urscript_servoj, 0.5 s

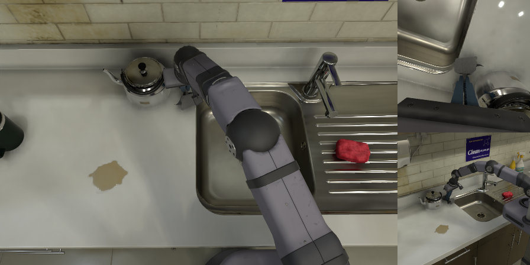R joints -24 66 53 -7 40 17, 674 253 934, 35 7 -93, -20 98 0, 4. Torso joints 903. Camera 110 209 1768, 43 0 -90, -1 -100 0
servoj([-0.4232, 1.1529, 0.9301, -0.1197, 0.7011, 0.3053])
rq_move(246)
set_torso([0.903])

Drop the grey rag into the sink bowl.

servoj([-0.4633, 0.8182, 1.3130, -0.1480, 0.6618, 0.3689])
rq_move(252)
